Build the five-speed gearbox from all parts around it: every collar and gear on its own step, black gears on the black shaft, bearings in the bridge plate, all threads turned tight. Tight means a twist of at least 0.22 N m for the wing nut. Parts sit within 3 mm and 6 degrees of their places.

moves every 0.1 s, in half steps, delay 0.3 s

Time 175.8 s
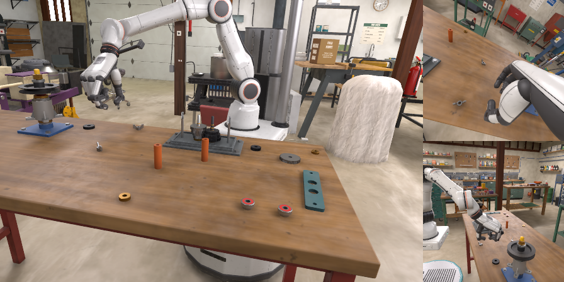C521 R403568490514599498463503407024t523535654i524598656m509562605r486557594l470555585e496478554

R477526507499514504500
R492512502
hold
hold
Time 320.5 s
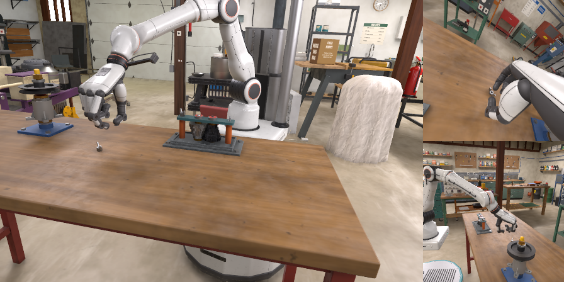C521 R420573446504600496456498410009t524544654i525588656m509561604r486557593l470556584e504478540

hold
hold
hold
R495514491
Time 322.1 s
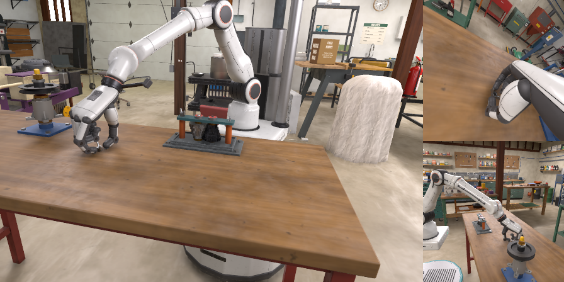C521 R416588439500600500448500415009t524545655i525589657m509562605r486557594l469556585e500482533

Rt500502500i501495500
Rt500502500i501495500
Rt500499499i500499499
Rt500501498i500498498m500500499r500500499l501500499
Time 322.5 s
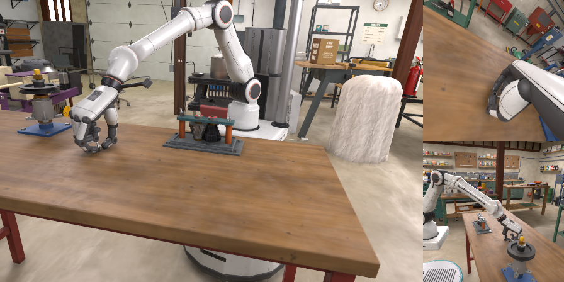C521 R416588439500600500448500415002t525549655i525583657m509562605r486557594l469556585e500482533

Rt500504497i500496497m500499495r500500496l501501496
Rt501506497i501495497
Rt501505498i501495498m500500495r500500496l501501496
Rt501506498i501494498m500500495r500500496l501501497
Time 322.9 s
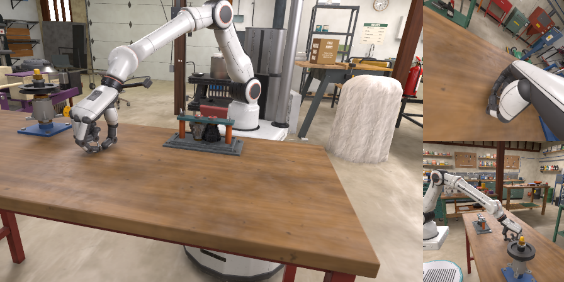C521 R416588439500600500448500415000t524550653i526581656m509561602r486557591l470556582e500482533

Rt501505499i501495499r500500496l501501497
Rt500503499i500498499m500500496r500501496l500501497
Rt500502500m500500496r500501496l500501497
Rm500501496l500501497
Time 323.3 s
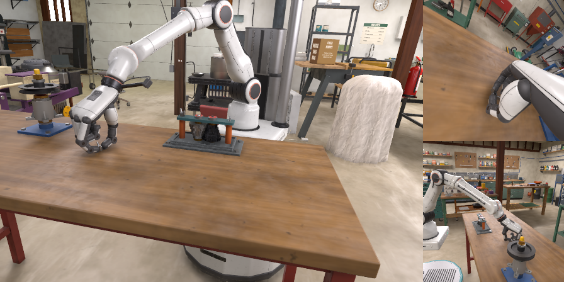C521 R416588439500600500448500415000t525550654i526581656m509561597r486557587l470557578e500482533

Rt500503499i500497499r500501497
hold
R503496501m500501499r499502499
hold
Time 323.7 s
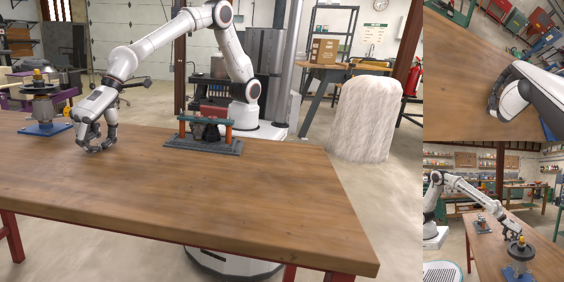C521 R416588439500600500448500415001t525550654i526581656m509562592r486558583l470559575e500482533

Rt501504499i501496499r499502499l500500499
Ri501496498m500501499r500501498
hold
R501490502500498500500t500505498i500495497m500501498r500501498l500500499
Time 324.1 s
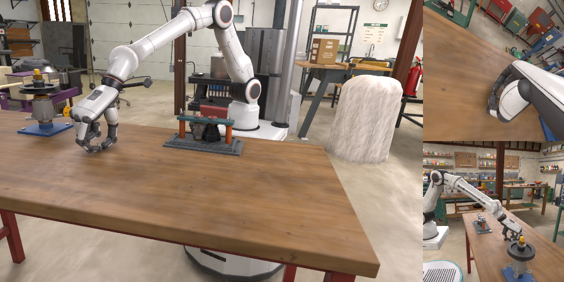C521 R416588439500600500448500415001t525550654i526581657m509563592r485560582l469559574e500482534

R503476501500492500500
R514456504500486500500i501495498l500501499
R532438509500482500500t501504499i501496499l501500500
R556432512500478500500i501496498m500499501r500500501
